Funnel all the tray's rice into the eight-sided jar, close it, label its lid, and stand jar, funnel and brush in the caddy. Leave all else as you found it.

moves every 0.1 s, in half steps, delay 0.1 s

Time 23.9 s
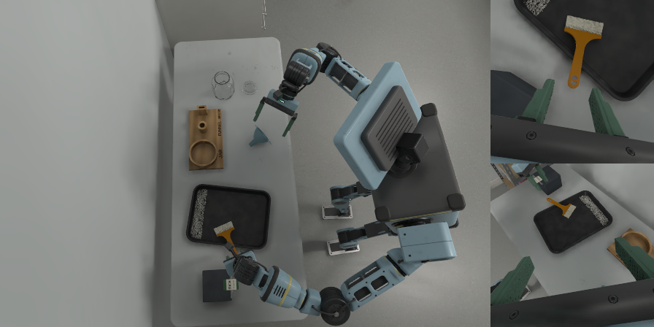C570 R527797392460567438411489545110e583807478 L496862286479592534591506541048e579820241

L500512504
L498528511501500503500
L497548517
L495564520502502501500
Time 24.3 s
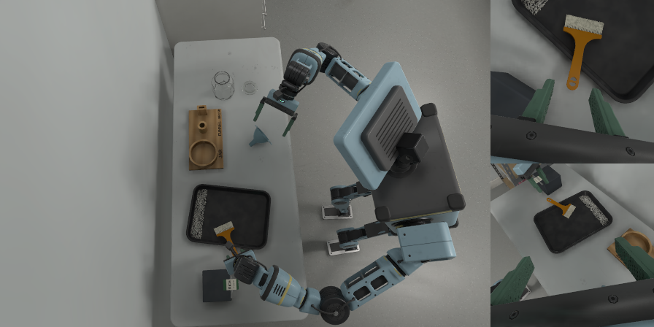C570 R527797392460567438411489545110e583807478 L495866288478592534591507541048e579822242

L491566523502502501500
L489558522
L490542517
L493530512
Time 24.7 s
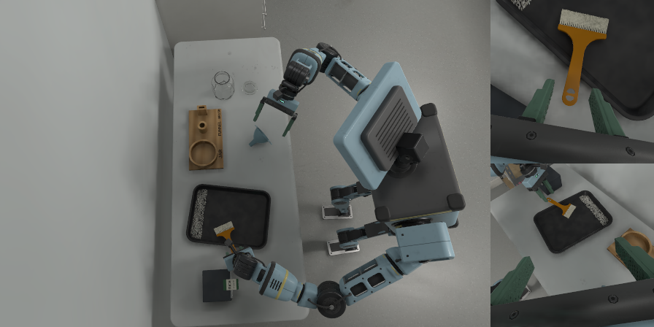C570 R527797392460567438411489545110e583807478 L494879293478591535591506540048e578827248

L496516507
hold
L500500500
L500500500500500500460
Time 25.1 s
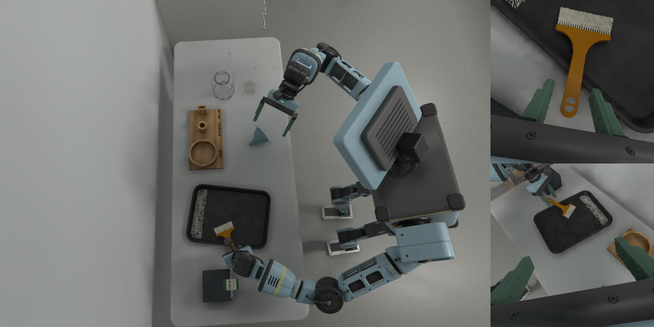C570 R527797392460567438411489545110e583807478 L493882294478591535591507540048e578828249

L500500500500500500460
L500500500500500500460
L500500500500500500470
hold
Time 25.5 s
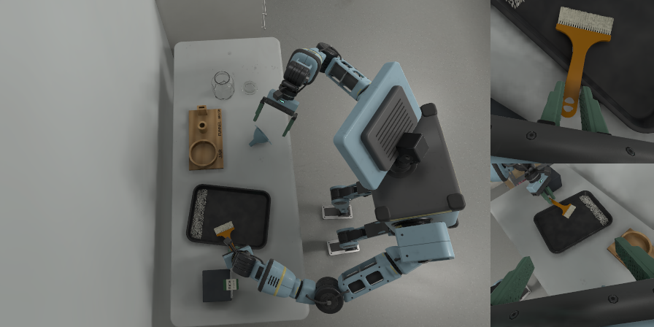C570 R527797392460567438411489545110e583807478 L493882294478591535591507540021e578828249

hold
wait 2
L500486500
L503472502500502500500
L514460511503512499500
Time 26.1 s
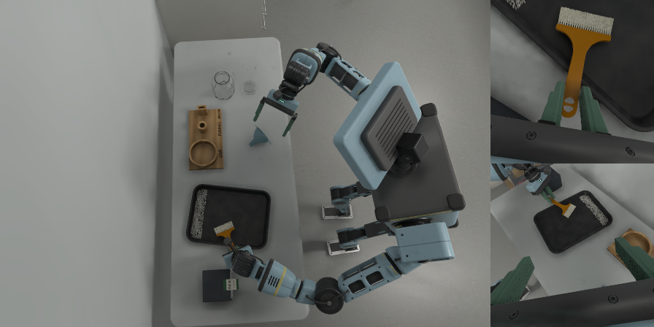C570 R527797392460567438411489545110e583807478 L493879294478591535592507540021e578827248

L530456520504522498500
L541458524504530498500
L550466522504536498500
L556472515505538496500
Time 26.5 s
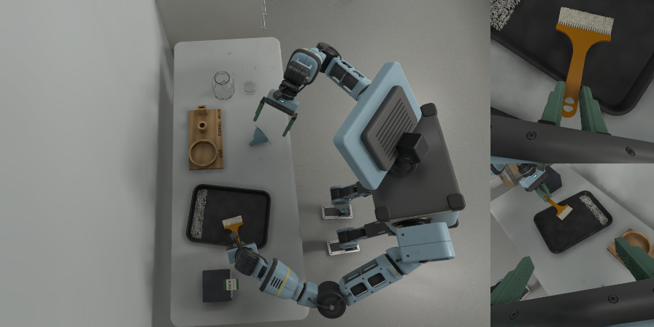C570 R527797392460567438411489545110e583807478 L502871299488590541598505519021e579825245

L559478510507538497500
L562488502507536497500
L564496498505536496500
L561508492505536496500
